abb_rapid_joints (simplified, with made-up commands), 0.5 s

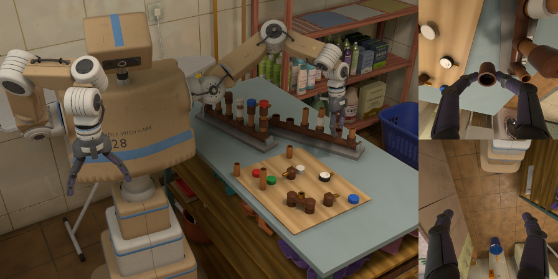R joints 149 4 -120 78 -84 59 61, 383 -143 1116, 0 0 -100, 0 100 0, 126, tips 0 -74 146, 0 74 147. L joints 25 123 -58 79 -53 35 15, 151 742 929, 14 7 -99, -56 83 -2, 25, tips 0 19 145, 0 -23 146. Torso joints 427. Base. Camera 1363 -180 1826, -80 28 -53, 35 94 -4
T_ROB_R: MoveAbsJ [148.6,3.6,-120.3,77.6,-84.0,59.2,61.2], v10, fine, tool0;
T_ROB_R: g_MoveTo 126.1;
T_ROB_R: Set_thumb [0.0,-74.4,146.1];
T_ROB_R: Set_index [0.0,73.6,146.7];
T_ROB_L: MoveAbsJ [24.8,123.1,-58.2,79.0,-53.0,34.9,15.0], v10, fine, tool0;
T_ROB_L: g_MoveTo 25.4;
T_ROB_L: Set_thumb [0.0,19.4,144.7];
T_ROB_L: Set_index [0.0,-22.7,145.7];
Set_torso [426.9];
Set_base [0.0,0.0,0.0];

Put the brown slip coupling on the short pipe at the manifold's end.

T_ROB_R: MoveAbsJ [148.6,3.7,-120.2,77.7,-84.0,59.3,61.2], v10, fine, tool0;
T_ROB_L: MoveAbsJ [-5.2,111.7,-58.0,35.9,-36.4,68.7,-3.1], v400, fine, tool0;
T_ROB_L: g_MoveTo 10.5;
T_ROB_L: Set_thumb [0.0,-20.8,118.4];
T_ROB_L: Set_index [0.0,33.9,101.3];
